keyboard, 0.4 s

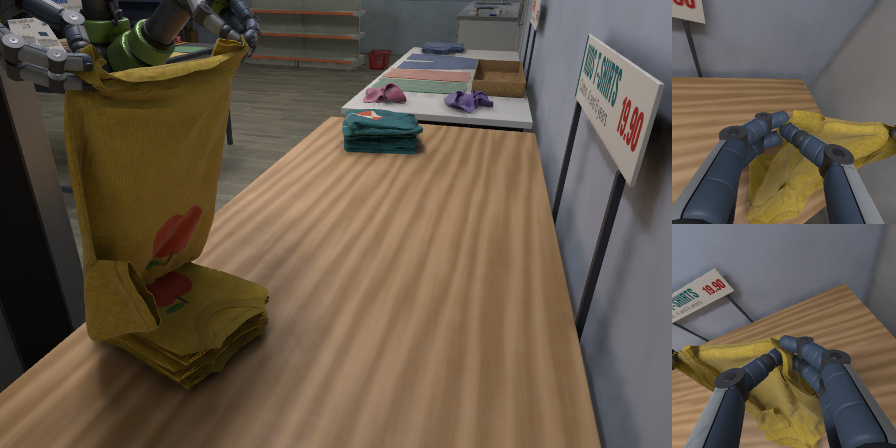R -245 80 493, 83 54 -17, -38 30 -88, 0, tips 0 -4 145, 12 4 146, -12 6 149. L -124 80 683, 51 53 -68, -64 -30 -71, 0, tips 0 3 144, 12 -4 147, -12 -8 143. Base. Camera 504, 0 45 89, 100 0 0

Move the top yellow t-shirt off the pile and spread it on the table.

R> r1 L> d1 r1 s1
